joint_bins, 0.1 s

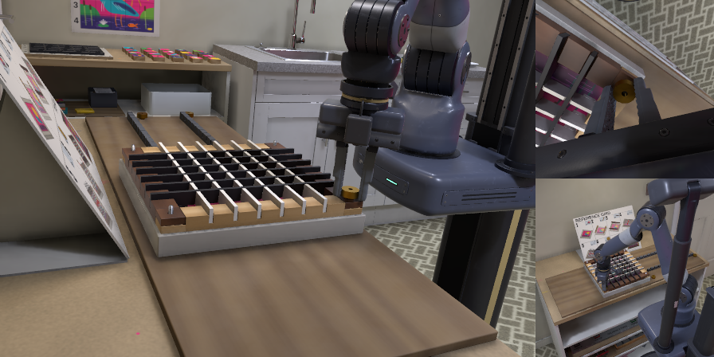R joints -40 33 99 0 48 165, 370 260 78, 0 0 -100, -82 57 0, 25. Torso joints 534. Base. Camera 740 858 329, -35 -87 -34, -94 34 9

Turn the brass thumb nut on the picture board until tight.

128 128 128 128 128 128 85 128 128 128 128
